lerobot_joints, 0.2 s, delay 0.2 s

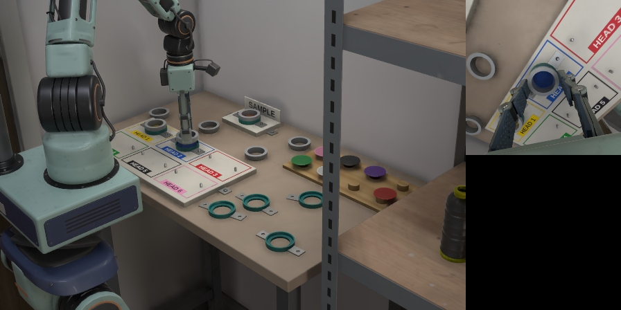R joints -51 32 -30 118 26 36 42, 414 187 60, 1 0 -100, -62 -79 0, 56. Torso joints 398. Base. Camera -537 -1224 876, 54 70 -47, 77 -63 -5
{"j1.pos": -50.9, "j2.pos": 32.1, "j3.pos": -29.7, "j4.pos": 117.6, "j5.pos": 25.9, "j6.pos": 36.2, "j7.pos": 41.9, "grip.pos": 40, "t1.pos": 398.3, "forward.pos": 0.0, "left.pos": 0.0, "turn_left.pos": 0.0}

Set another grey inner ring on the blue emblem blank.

{"j1.pos": -50.5, "j2.pos": 32.7, "j3.pos": -29.1, "j4.pos": 117.7, "j5.pos": 26.3, "j6.pos": 35.6, "j7.pos": 41.5, "grip.pos": 37, "t1.pos": 398.3, "forward.pos": 0.0, "left.pos": 0.0, "turn_left.pos": 0.0}
